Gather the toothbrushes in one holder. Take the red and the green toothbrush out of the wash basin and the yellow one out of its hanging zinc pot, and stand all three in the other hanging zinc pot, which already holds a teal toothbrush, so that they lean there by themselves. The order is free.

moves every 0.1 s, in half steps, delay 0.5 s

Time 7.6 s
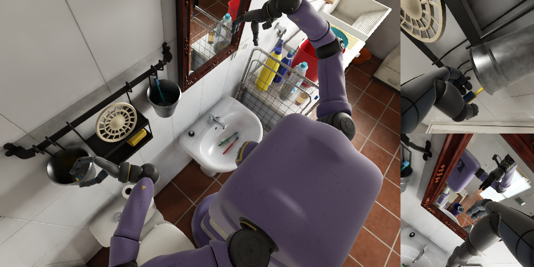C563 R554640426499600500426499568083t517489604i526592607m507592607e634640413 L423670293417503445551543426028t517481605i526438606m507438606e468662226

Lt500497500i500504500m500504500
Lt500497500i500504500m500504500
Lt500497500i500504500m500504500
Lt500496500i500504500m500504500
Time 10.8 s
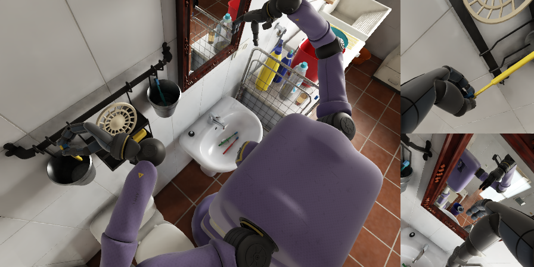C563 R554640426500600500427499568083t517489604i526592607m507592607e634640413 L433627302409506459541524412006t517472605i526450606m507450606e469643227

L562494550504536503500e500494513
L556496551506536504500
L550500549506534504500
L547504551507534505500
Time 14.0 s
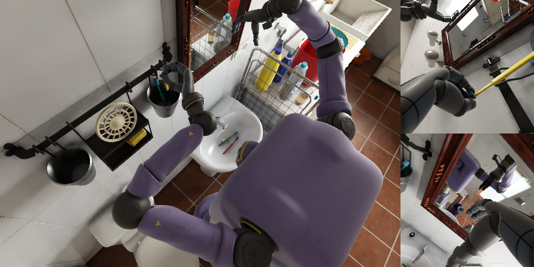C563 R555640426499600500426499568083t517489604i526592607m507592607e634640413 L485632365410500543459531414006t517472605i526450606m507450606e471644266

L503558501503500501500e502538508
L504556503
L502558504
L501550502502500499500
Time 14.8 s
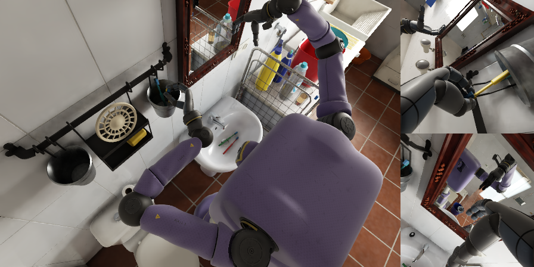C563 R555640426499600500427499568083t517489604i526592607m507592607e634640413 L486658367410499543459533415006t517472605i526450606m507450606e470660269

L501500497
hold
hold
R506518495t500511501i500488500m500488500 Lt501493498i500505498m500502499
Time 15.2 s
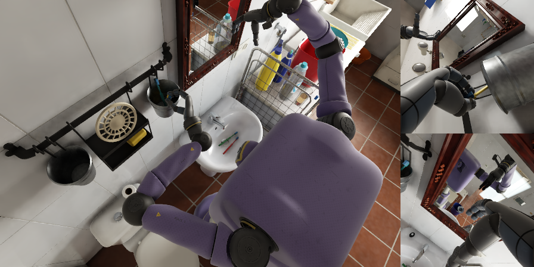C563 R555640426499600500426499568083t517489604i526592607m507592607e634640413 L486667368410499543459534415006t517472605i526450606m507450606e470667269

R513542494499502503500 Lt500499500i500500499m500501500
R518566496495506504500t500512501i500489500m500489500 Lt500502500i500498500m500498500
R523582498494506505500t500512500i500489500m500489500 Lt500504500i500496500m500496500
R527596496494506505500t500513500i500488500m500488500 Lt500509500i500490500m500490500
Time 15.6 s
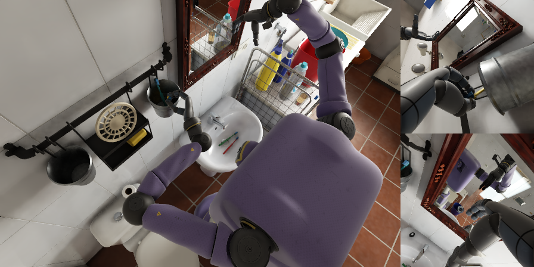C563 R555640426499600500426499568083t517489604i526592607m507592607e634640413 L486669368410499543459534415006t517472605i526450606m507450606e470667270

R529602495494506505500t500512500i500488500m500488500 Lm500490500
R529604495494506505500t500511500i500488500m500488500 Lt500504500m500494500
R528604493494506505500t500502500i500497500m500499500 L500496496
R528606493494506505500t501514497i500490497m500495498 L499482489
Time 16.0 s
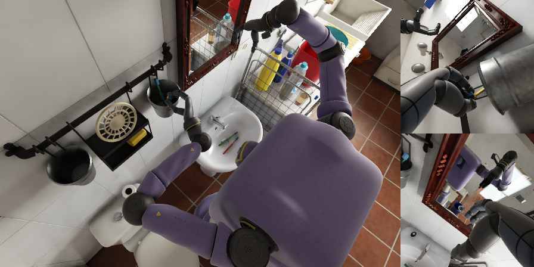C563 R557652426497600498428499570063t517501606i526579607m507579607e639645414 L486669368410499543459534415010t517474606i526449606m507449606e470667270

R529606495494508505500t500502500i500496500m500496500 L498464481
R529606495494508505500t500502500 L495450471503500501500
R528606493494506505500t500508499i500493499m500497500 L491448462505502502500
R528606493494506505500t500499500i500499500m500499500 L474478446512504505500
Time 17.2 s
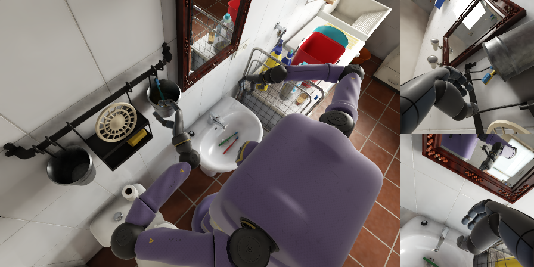C563 R574722424484598485439502579025t517520605i526560606m507560606e670665405 L478664350412489546453541421026t517481606i526439606m507439606e466667249

R510528497499502503500 L492510475504500503500
R505514497 L497504486
L499500494
hold
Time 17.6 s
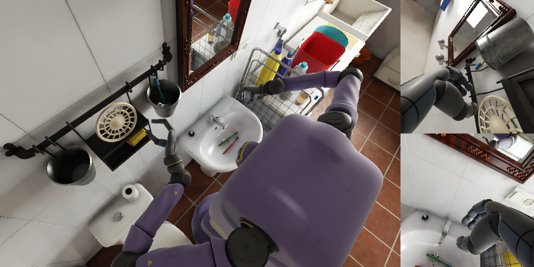C563 R579740424481597483442503581026t517519605i526561606m507561606e671668404 L473670337414481547450543425026t517481606i526439606m507439606e467672232

hold
hold
hold
R503496496
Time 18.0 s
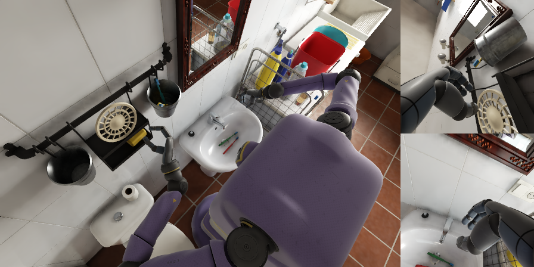C563 R580746424479596482443503582026t517519605i526561606m507561606e670670404 L471673332414479546449544426026t517481606i526439606m507439606e469674226

R505494496
hold
L501498497
hold
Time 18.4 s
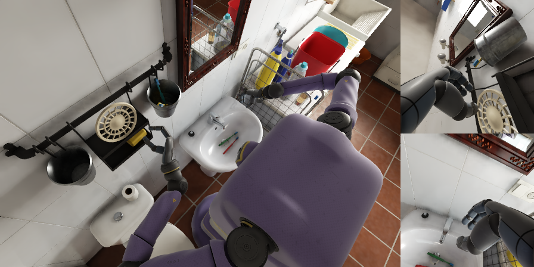C563 R580746424480596482443503582026t517519605i526561606m507561606e670670404 L471673333414479546449544426026t517481606i526439606m507439606e469674226

hold
hold
R498498496496502502500
R497500495493506504500
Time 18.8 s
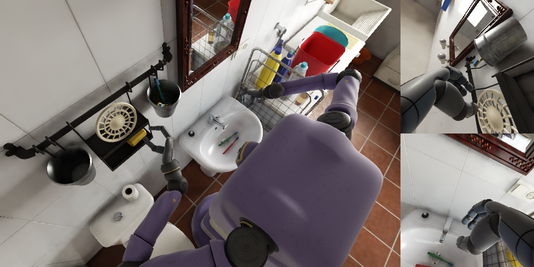C563 R581746424480596482443503582026t517519605i526561606m507561606e671670404 L471673333414479546449544426026t517481606i526439606m507439606e469674226

R496500491487510504500
R493502490481514507500
R490502489478520509500
R489502486472524511500
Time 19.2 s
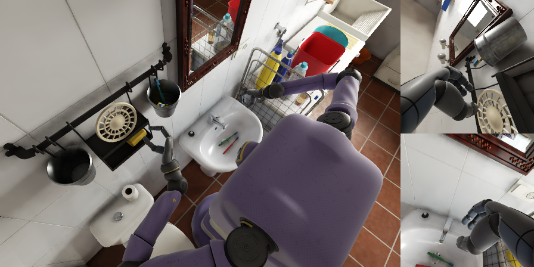C563 R581746424479596482443503582026t517519605i526561606m507561606e671670404 L471673333414479546449544426026t517481606i526439606m507439606e469674226

R484502486467528514500
R482502486461534517500
R479502488455538517500
R477500489451542517500
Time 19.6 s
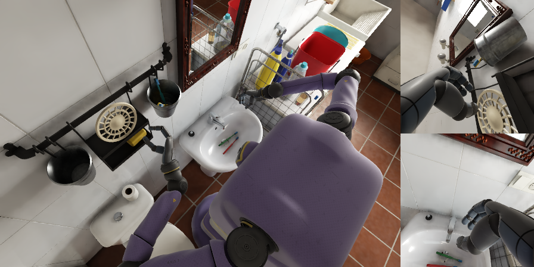C563 R579746422473593473450511586026t517519605i526561606m507561606e670670404 L471673333414479546449544426026t517481606i526439606m507439606e469674226

R476498492447548519500
R473496495443552519500
R474496502439556521500
R475496508434560521500
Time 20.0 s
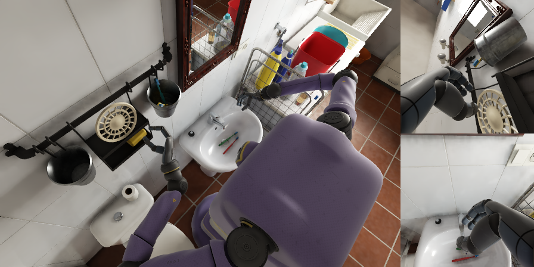C563 R575747419456579458468530590026t517519605i526561606m507561606e669672405 L471673333414479546449544426026t517481606i526439606m507439606e469674226

R475498512432564520500
R477498520429568519500
R479502526426572521500
R484504532424574522500
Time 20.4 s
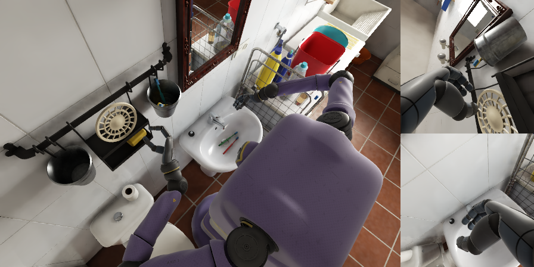C563 R568746418429551452493563577026t517519605i526561606m507561606e666675406 L471673333414479546449544426026t517481606i526439606m507439606e469674226

R489510537421576521500
R495514540419578522500
R503520543417578522500
R510528544417580522500
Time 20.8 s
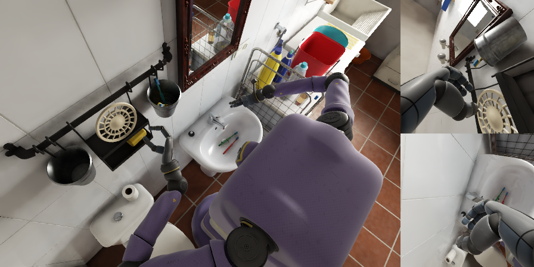C563 R562745423404517476509594533026t517519605i526561606m507561606e664678406 L471673333414479546449544426026t517481606i526439606m507439606e469674226

R517534540417580522500
R521538539418580524500
R527544533420580523500
R532548529422580522500
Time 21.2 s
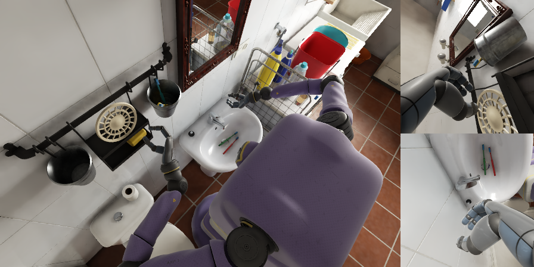C563 R560748433404502529493596471026t517519605i526561606m507561606e661683406 L471673333414479546449544426026t517481606i526439606m507439606e469674226

R536550523425580523500
R539552517427580524500
R541552511432578524500
R540552505435576523500
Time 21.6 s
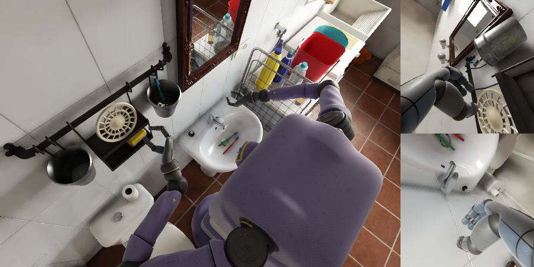C563 R564757443435520573449560438026t517519605i526561606m507561606e660689404 L471673333414479546449544426026t517481606i526439606m507439606e469674226

R539550499442572522500
R538548497445570520500
R539544492449568518500
R535540490455564517500
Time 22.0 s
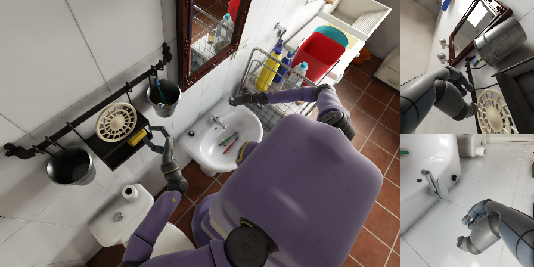C563 R573769449476557578409515461026t517519605i526561606m507561606e658694402 L471673333414479546449544426026t517481606i526439606m507439606e469674226

R534538488460558515500
R531534485464552513500e495510494
R527530487469548513500e496508495
R523524489474542510500
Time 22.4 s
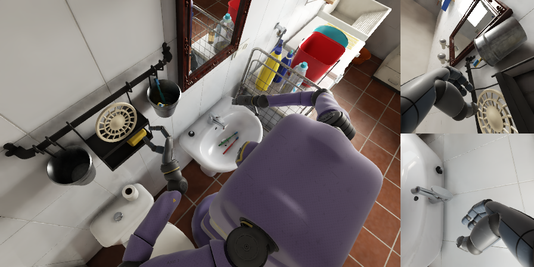C563 R582782449501585552401493513026t517519605i526561606m507561606e658699400 L471673333414479546449544426026t517481606i526439606m507439606e469674226

R520520486478536509500
R516516488483528506500
R514512491487522504500
R510506493490516503500
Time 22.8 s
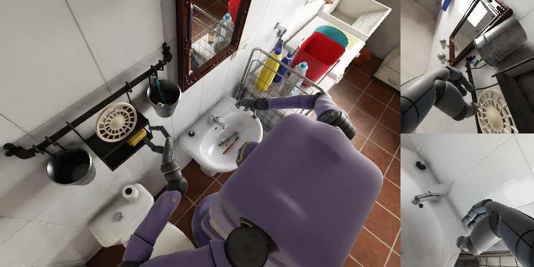C563 R589790445506597523417493555026t517519605i526561606m507561606e658702398 L471673333414479546449544426026t517481606i526439606m507439606e469674226

R506502495
R503500496500502500500
hold
hold
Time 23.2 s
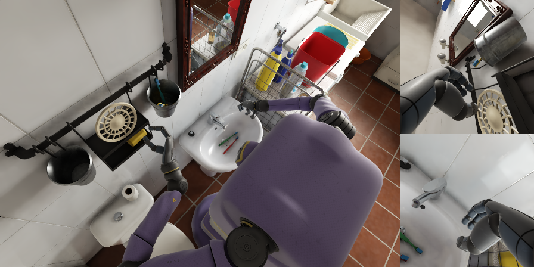C563 R593795443504600506434498575026t517519605i526561606m507561606e658704396 L471673333414479546449544426026t517481606i526439606m507439606e469674226

hold
R501500497 L501502497
R501508497e500516496 L502510499e505534496
R501520497e503534492 L504522498e509562491
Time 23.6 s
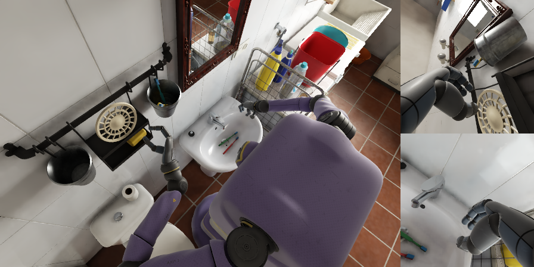C563 R594796442503600502439500579026t517519605i526561606m507561606e658705396 L471673333414479546449544426026t517481606i526439606m507439606e469674226

R501532497e503546492 L503534496e511574490
R499542498e499554489 L501540497e512576492
R500550500e494560487 L501550497e514580493
R502546499e497554490 L501548497e511572495
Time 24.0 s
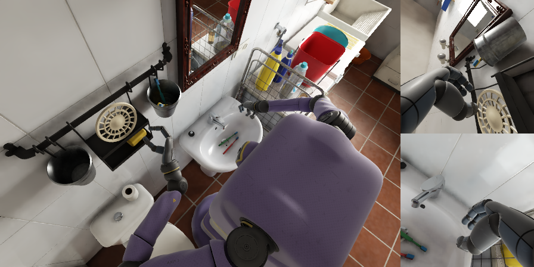C563 R594797442503600503438500579026t517519605i526561606m507561606e658705396 L471673333414479546449544426026t517481606i526439606m507439606e469674226

R501540497e499550494 L501542497500500500500e509564496
R501536497e502546495 L501536497e507558496
R501536497e500546496 L503536496e508558498
R501538497e498546496 L504538498e508560498
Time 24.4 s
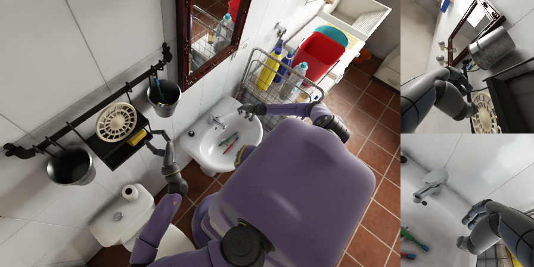C563 R594806442503600502438500579026t517519605i526561606m507561606e658714394 L471682333414479546450544426026t517481606i526439606m507439606e471689224

R502538499e500544496 L502538499e506558499
R502538499e500546496 L501538497e506556499
R501538497e500546496 L501538497e508558498
R501538497e500546496 L501538497e509560500
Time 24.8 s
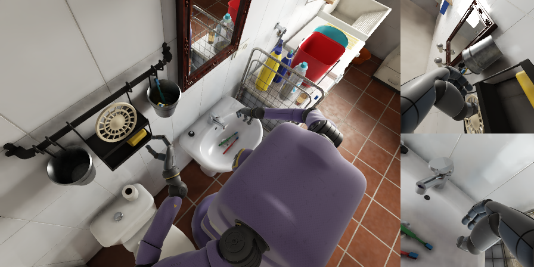C563 R594815442503600502438500579026t517519605i526561606m507561606e658725392 L471692333414479546450544426026t517481606i526439606m507439606e473704223

R500536500e501544497 L501538497e507558501
R501538497e501546497 L501538497e509560500
R501538497e500548496 L504538498e511564499
R502536499e501548493 L504538498e512566501
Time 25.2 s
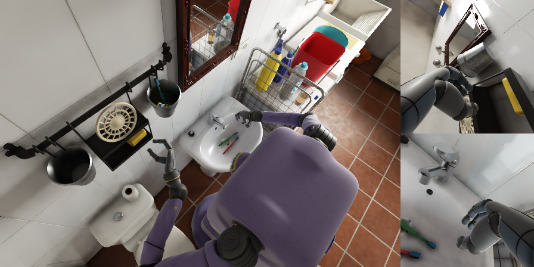C563 R594824442503600502438500579026t517519605i526561606m507561606e658735391 L471701333414479546450544426026t517481606i526439606m507439606e475716223

R502534499e502546495 L501536497e513566500
R501530497e505544496 L501530497e512566503
R499520498e505536496 L504520498e513560505
Re502522495 Le515542504
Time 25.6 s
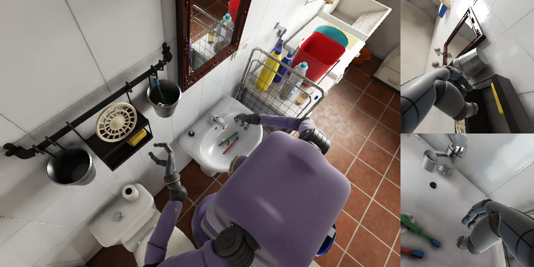C563 R594833442503600502438500579026t517519605i526561606m507561606e659745390 L471709333414479546450544426026t517481606i526439606m507439606e477729222

hold
hold
L501502497
hold
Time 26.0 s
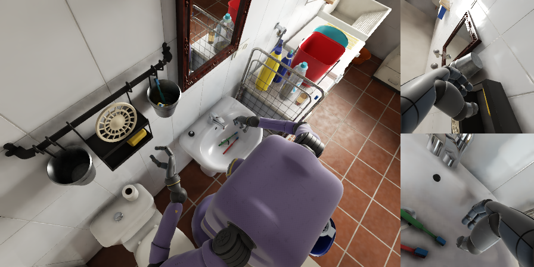C563 R594841442503600502438500579026t517519605i526561606m507561606e659755388 L471717333414479546450544426026t517481606i526439606m507439606e480744222

R501500497
R502512490502500504500 L501498497
R502526481507498505500
R504540476511498508500
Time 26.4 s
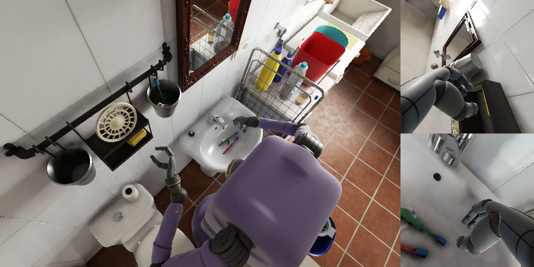C563 R594841442503600503438500579026t517519605i526561606m507561606e660758388 L471717333414479546450544426026t517481606i526439606m507439606e481749223

R504550471512498510500
R504552476511498508500
R503546488
R500536496503500501500
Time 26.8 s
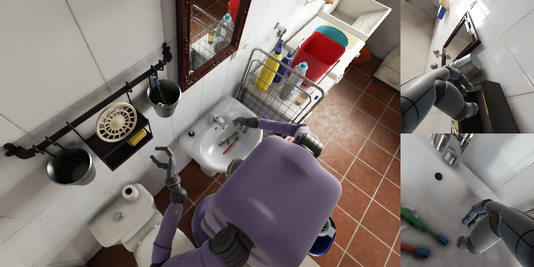C563 R594843441502600504438498579026t517519605i526561606m507561606e660759387 L471718333414479546450544426026t517481606i526439606m507439606e482749223

R498524501503500501500
R500514500
hold
Rm500502501
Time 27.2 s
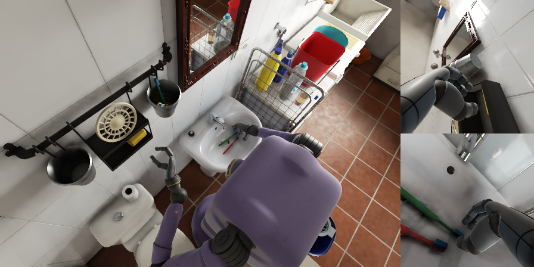C563 R594854436496599511437489577026t517519605i526561606m507561606e657767377 L471718333414479546450544426026t517481606i526439606m507439606e482749223

hold
Rt500503501i500498501m500499501
Rt500504501i500497501m500497501
Rt500505500i500496500m500496500
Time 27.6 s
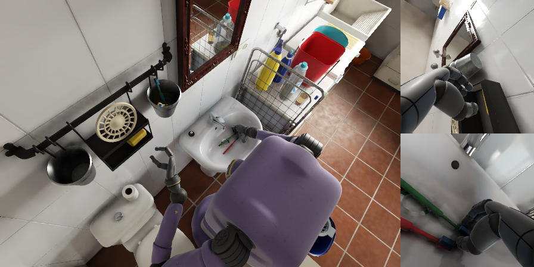C563 R594858437495599513437487577024t517519605i526559606m507559606e652770375 L471718332414479546450545426026t517481606i526439606m507439606e482749223

Rt500506499i500496500m500496500
Rt500506499i500496500m500496500
Rt500504500i500496501m500496501
Ri500496501m500496501
